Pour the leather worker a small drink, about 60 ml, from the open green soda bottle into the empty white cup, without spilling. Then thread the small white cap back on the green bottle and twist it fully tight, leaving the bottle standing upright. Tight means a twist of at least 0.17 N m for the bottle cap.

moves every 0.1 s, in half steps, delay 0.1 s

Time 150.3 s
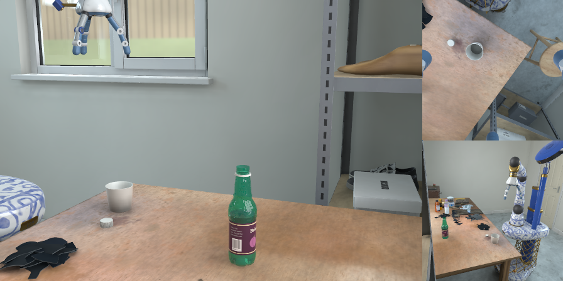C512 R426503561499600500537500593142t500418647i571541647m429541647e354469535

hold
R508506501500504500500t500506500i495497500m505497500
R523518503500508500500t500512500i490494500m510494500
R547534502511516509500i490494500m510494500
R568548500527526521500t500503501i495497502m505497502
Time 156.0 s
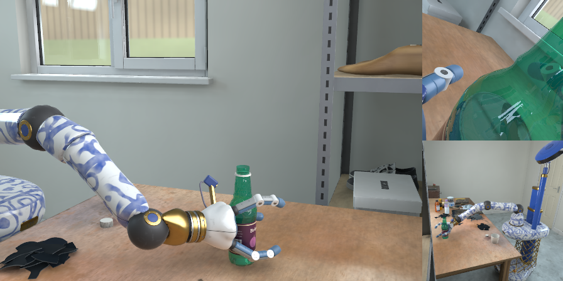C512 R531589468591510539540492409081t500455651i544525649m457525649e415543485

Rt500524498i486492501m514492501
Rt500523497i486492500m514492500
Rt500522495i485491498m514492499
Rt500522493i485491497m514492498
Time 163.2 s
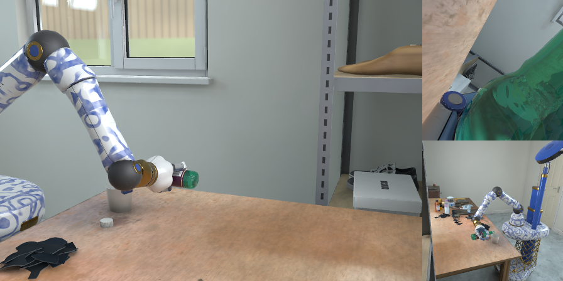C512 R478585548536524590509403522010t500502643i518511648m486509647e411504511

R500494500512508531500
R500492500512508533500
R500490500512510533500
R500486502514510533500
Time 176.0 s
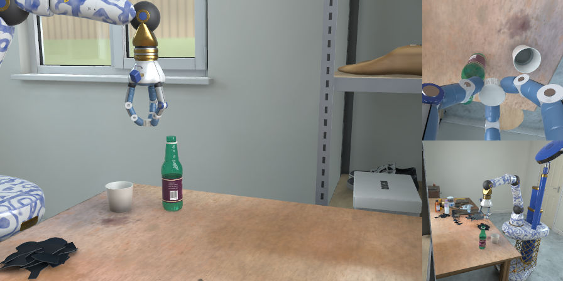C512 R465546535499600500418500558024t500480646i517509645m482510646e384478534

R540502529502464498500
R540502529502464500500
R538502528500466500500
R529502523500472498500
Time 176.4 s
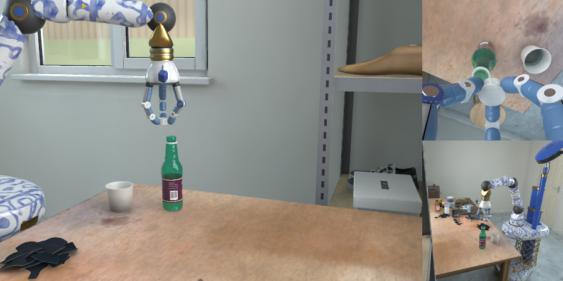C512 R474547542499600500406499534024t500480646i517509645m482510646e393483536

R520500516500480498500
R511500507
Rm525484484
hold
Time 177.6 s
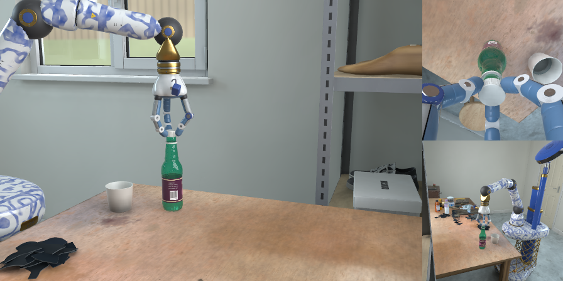C512 R476555543500600500403500525024t500480646i516509645m482510646e395485536

R500506500
R500506500
R498504500500502500500
R498504500500522500500
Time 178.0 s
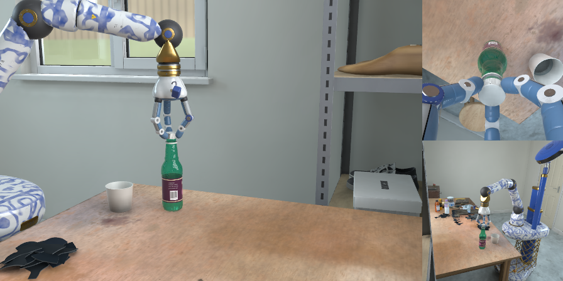C512 R476557543500600500403500526024t500480646i516510645m482510646e395485536

R500502500502544500500
R500502500502554500500
R500502500500554500500
R500502500500554500500
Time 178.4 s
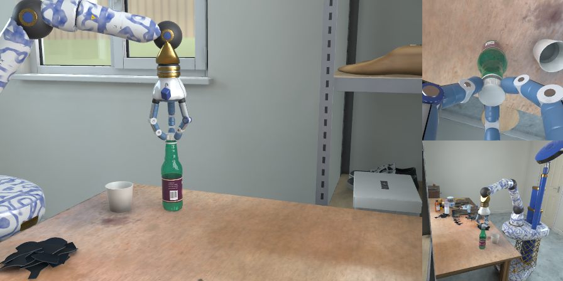C512 R476557543500600500419500559024t500480646i516510645m482510646e395485537

R500502500500556500500
R498500500500554500500e500502516
R498502500500550502500
R500502500500532502500
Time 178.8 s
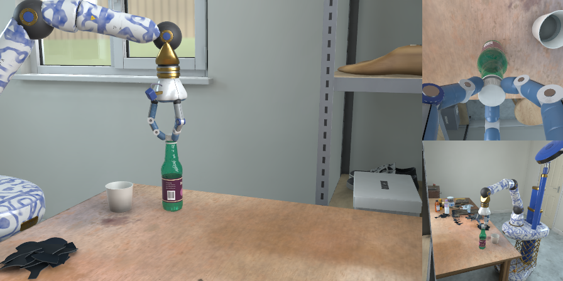C512 R476558543500600500450500586024t500480646i516510645m482510646e395485540

hold
hold
hold
R500506500
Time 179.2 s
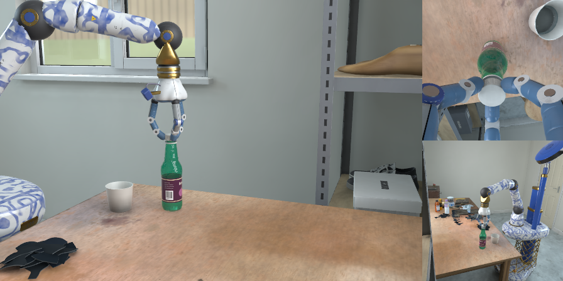C512 R476558543500600500454500589024t500480645i516510645m482510646e395485540

R500510500
R500514500
R500518500500502500500
R500518500500516500500
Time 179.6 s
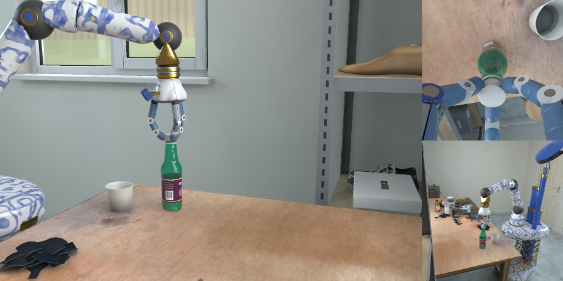C512 R476558543501600500455500589024t500480645i516510645m482510646e395485540

R500516500500534502500i477486485m526486484
R502516500500562502500
R502518500500586502500
R500518500500596502500
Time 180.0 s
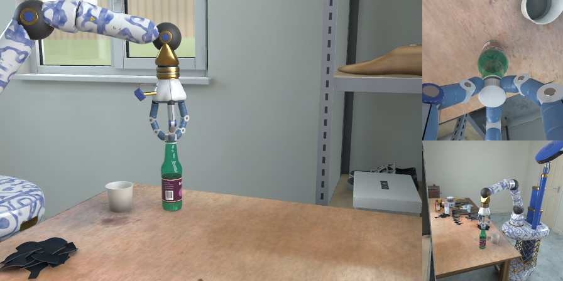C512 R476558543501600500497500600024t500480645i518508645m484512645e395485542

R500516500500598502500
R502516500500600502500e505506524
R502516500502600502500e505508524
R502516500502598502500e504508520
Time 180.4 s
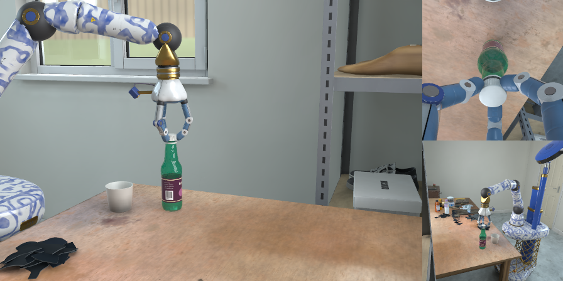C512 R476558543501600500566499575024t500480645i519507645m484512645e395486546

R502516500500598502500
R502516500500600502500
R502516500500600502500
R502516500500598502500
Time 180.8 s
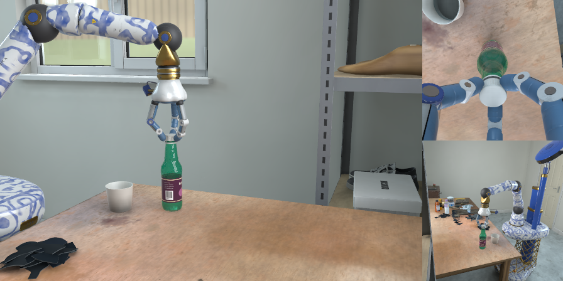C512 R476558543500600500599500510024t500480645i519507645m485513645e395487549

R504516500500598502500
R504516498500600500500e505510524
R504516498500600500500e503510526
R502516498500598500500e503512524
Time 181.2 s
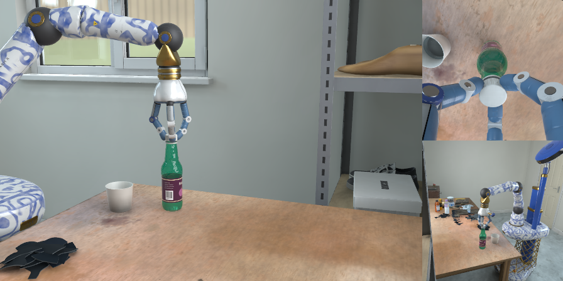C512 R476558544500600500580500440024t500480645i519507645m485513645e396489554

R502516498500598500500e503512522
R502516498500600502500e505512522
R502516496500600502500e507514521
R502516496500598500500e505514522
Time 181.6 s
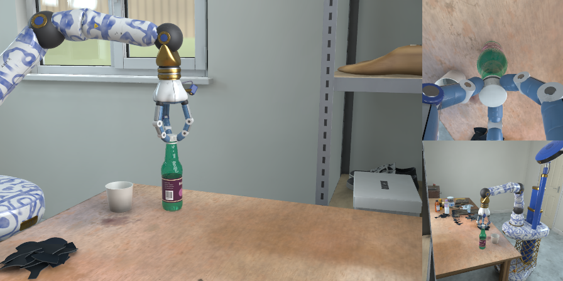C512 R476559543500600500518500402024t500480645i519507645m485513645e396491558

R500516498500598500500e503516524
R502516498500598502500e505516524
R502516498500596502500e507516523
R502516498500582502500e504514520
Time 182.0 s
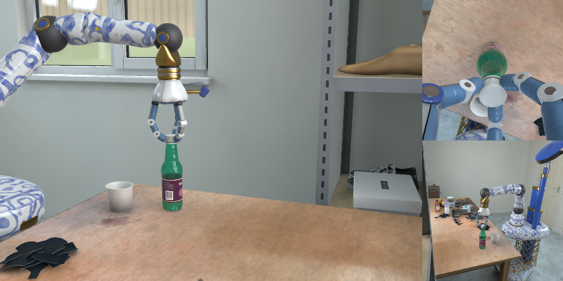C512 R476559543500600500441500419024t500480645i519507645m485513645e397494562

R500516498500564502500e504514516
R500512498500536500500
R500508500500512500500
hold
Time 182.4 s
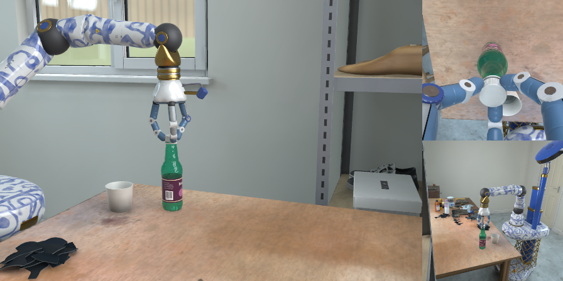C512 R476558543501600501424501435024t500480645i519507645m485513645e397495564

R502508498498500502500
hold
hold
R500504500t500514494i480491490m517487490
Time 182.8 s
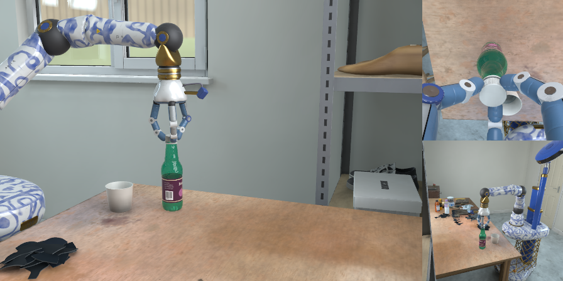C512 R476558543500600500424500435024t500480645i519507645m485513645e397495564

R500500500t500505498i493497497m506495497
Rt500499500i501500500m499500500
R500502500500496500500i501500500m499501500
R500502500500482500500t500499500i501500500m499501500
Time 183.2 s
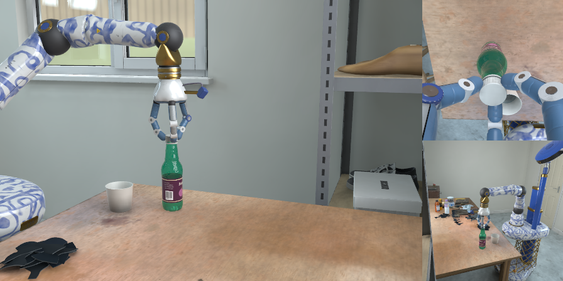C512 R476558543500600500425500434028t500478646i521508646m483513645e397495564

R500502502500464500500t500498500i501501500m498501500
R500500502500436500500t500494500i505504500m495502500
R500498500500412500500t500489500i507507500m490504501
R500498500500402500500t500492501m491503501
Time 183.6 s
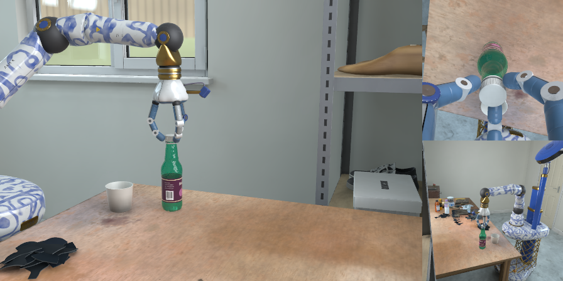C512 R476558543500600500461500408038t500473646i525511646m479515645e397493561

R500498502500400500500m494501501
R500498500500400500500i501503501m497500501e496490484
R498498500500400498500
R498500500500400500500
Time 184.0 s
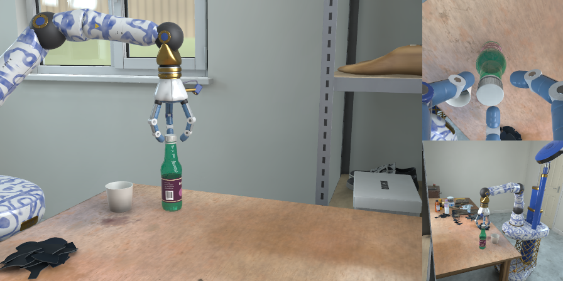C512 R476558543500600500536500407048t500468647i528516647m472517647e396490557

R500498500500400500500
R500498500500400500500
R498500500500400500500
R500500500500400500500e498496486
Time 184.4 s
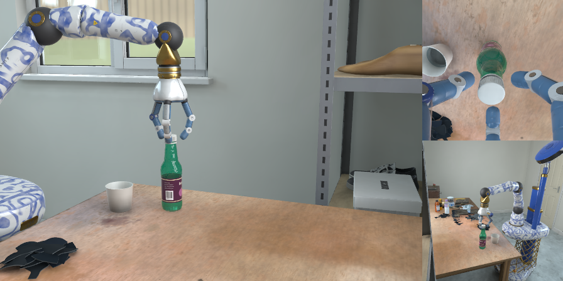C512 R476558543500600500590500457049t500468647i528516647m472517647e395488552

R500500500500400500500
R500500500500400498500
R500500498500402498500
R500498500498416500500
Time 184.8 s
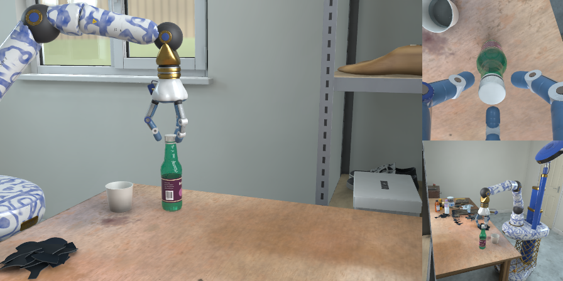C512 R476558543500600500595499531049t500468647i528516647m472517647e395486548

R500500500498436500500
R500500500500466500500
R500500500500490500500
hold
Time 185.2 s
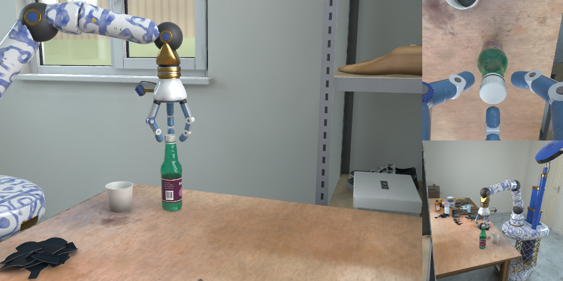C512 R476558543500600500581500558049t500468647i528516647m472517647e395486546

hold
R496500500t500503500i497498500m503498500
R496500502t500505500i495497500m505497500
Rt500505500
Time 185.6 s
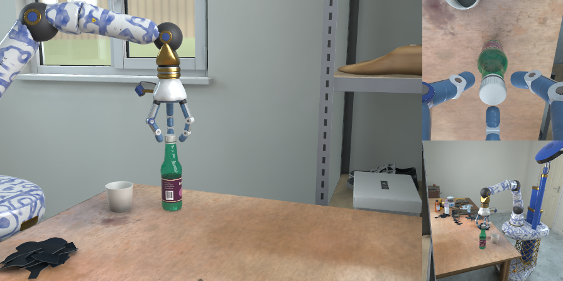C512 R476558543500600500581500558044t500470647i526515647m474515647e395486546

Rt500505500i495497500m505497500
Rt500505500i495497500m505497500
R498500500t500505500i495497500m505497500
Rt500505500i495497500m505497500
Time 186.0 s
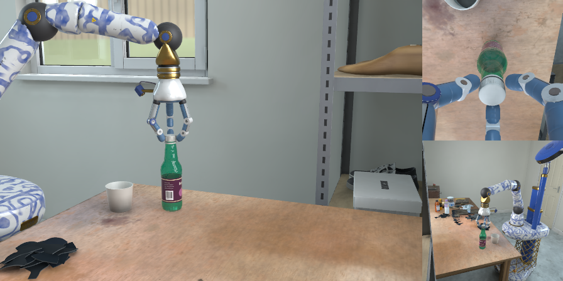C512 R476558543500600500582500558031t500477647i520512647m480512647e395486546

Rt500505500i495497500m505497500
Rt500500499i497498500m501499500
R500502500t500511495i485491492m515491492
R500504500t500522488i472484481m528483481
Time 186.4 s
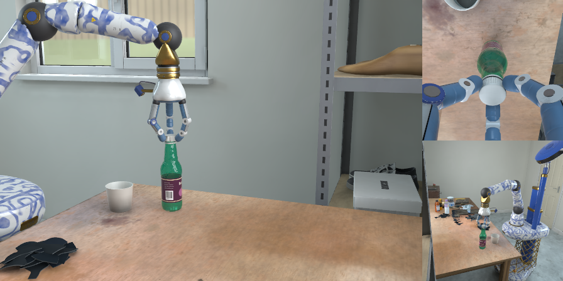C512 R476558544500600500582500558027t500478646i518510647m481511647e395486547

Rt500526486i468482476m532481476
R500502500t500521489i474485482m526485482
R500504500i476485483m526485483
hold
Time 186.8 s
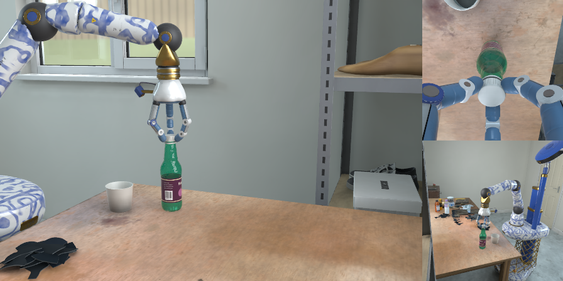C512 R476558543500600500582500558024t500479646i516510646m483510646e395486547

Rt500524487i473483480m529483480
R500502500t500526486i470481477m532481477
Rt500529483i467479473m534479473
R500504500
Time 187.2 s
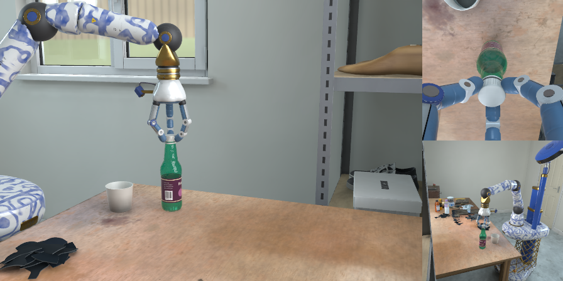C512 R476559543500600500582500558024t500480646i516510646m483510646e395486547

R500510500
R500516500
R500524500
R500528500500502502500
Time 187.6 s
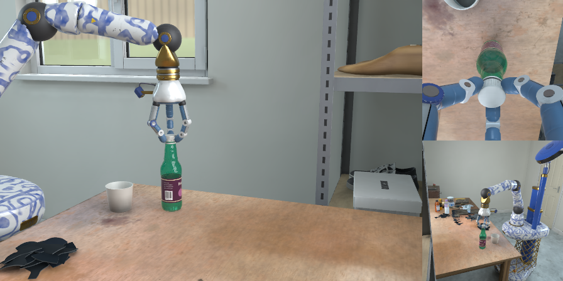C512 R476559543501600500582499558023t500480645i516510645m483510646e395486547

R500528500500516502500
R500528500500534502500e504508514
R500528500502560502500e504510520
R502528500502582502500
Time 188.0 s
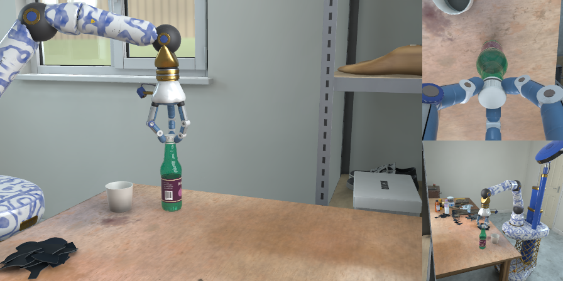C512 R476559543501600500594499535023t500480645i516510645m483511645e395486549

R502528500500592504500
R500528500500594504500
R500528500500594502500
R500528500500594502500
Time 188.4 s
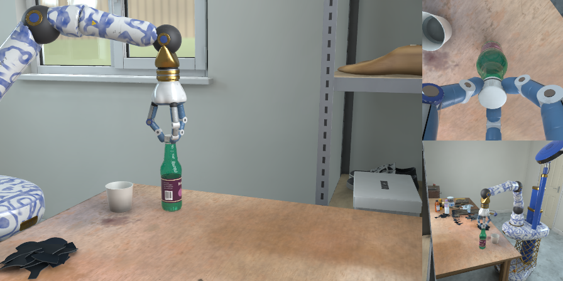C512 R476559543501600500595499467023t500480645i516510645m484511645e395488552

R502528498502594502500
R502528498502592502500e507514525
R500528500500578502500
R500526500500560502500
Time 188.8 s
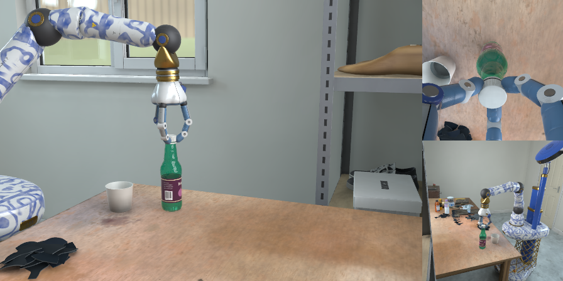C512 R476560543501600500555500417023t500480645i517510645m485512645e395489556

R502526498500536502500
R502526500
hold
hold
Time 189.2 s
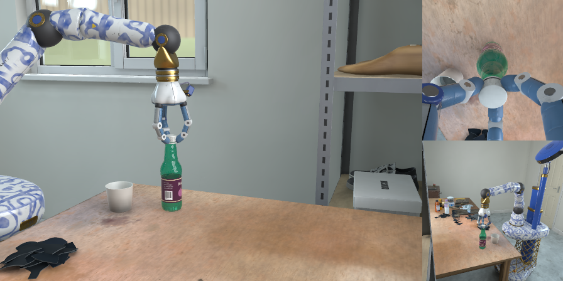C512 R476560543501600501542500409023t500480645i518508645m486513644e395490557

R502528500498532504500
R500528500500558504500
R500528500500542502500
R502528498498516502500i462483473m529477476
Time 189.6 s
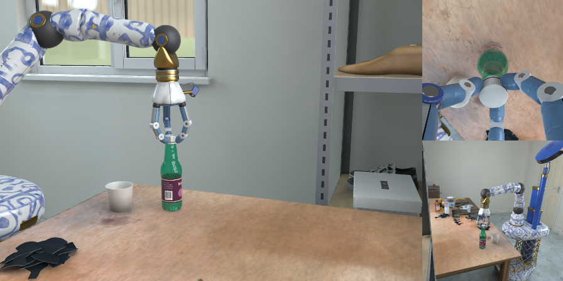C512 R475560543501600501517501401024t500480645i521506645m488513644e395490558

hold
hold
R502528500500532502500
R502528500500558504500
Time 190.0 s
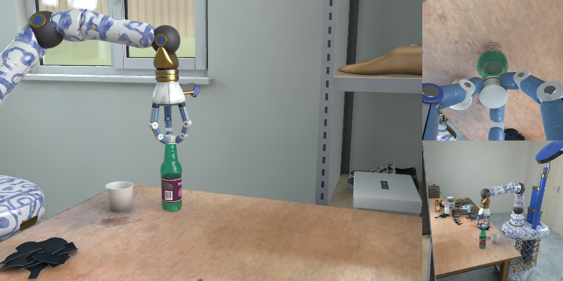C512 R476560543502600501506501400024t500481645i521504645m489515643e395490559

R502528500498542504500
hold
hold
R500528498500532504500
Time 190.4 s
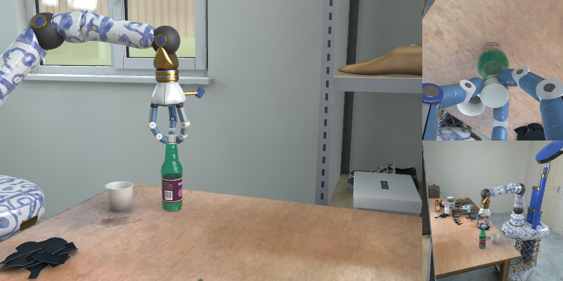C512 R476560543502600500488501401024t500481644i523502645m492516642e395491560

R498528500500558504500e505518524
R498528500498544504500t500526485m522474479
R500526500
hold
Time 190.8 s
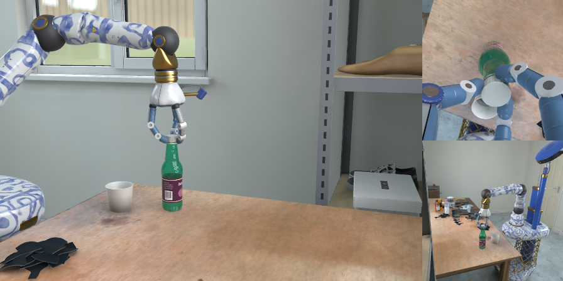C512 R475560544502600500461501408026t500482643i527496644m500518640e395492563

hold
R498524500498506504500
R496524500500510504500
R498524500500510504500
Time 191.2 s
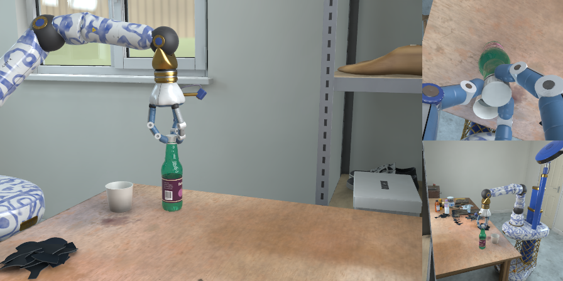C512 R475560544502600501457502410026t500482643i527495644m500518640e394492563

R500524498499510506500m515473482
R500524498499510506500
hold
R502524498498504504500
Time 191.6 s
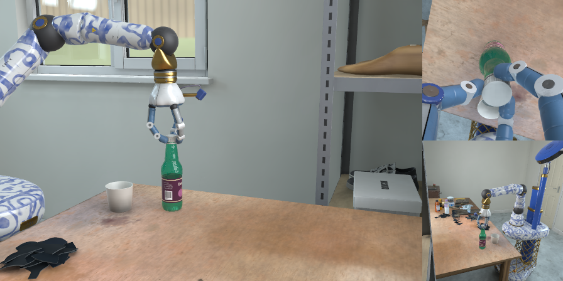C512 R475561544502600501452502412026t500483643i527494644m502519639e395492563

hold
hold
hold
R500514498498474504500
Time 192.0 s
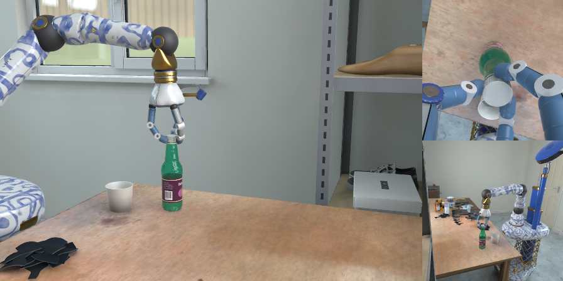C512 R475561544502600500451501413026t500484643i527494644m502519639e395492563

R498508496498452504500
R497508494498464504500
R500508498
hold
